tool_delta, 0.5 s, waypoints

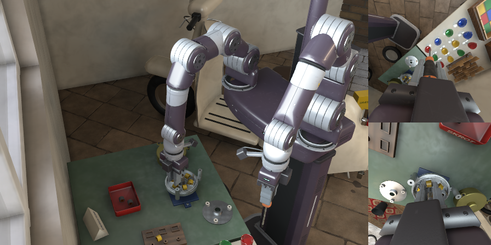R -32 1149 1075, 0 100 0, -76 0 65, 19. L 237 910 793, 0 100 0, -51 0 -86, 30. Base. Camera 1246, 0 63 77, 100 0 0

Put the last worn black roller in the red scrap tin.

R473515477500500438500 L500499500500500500491 B500500500
